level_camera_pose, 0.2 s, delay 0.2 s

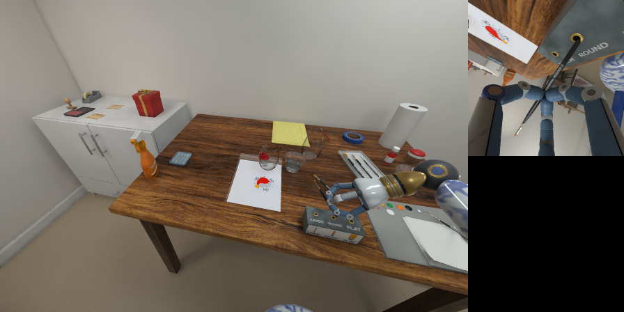R 291 449 340, -78 62 13, -16 0 -99, 3, tips 0 -13 132, 7 5 133, -6 5 133. Base. Camera 578, 0 61 79, 100 0 0
R573612335422562513484500401003t500500500i500500500m500500500 B500500500

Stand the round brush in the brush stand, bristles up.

R570614335422561513484500401000t500504498i496497496m504496497
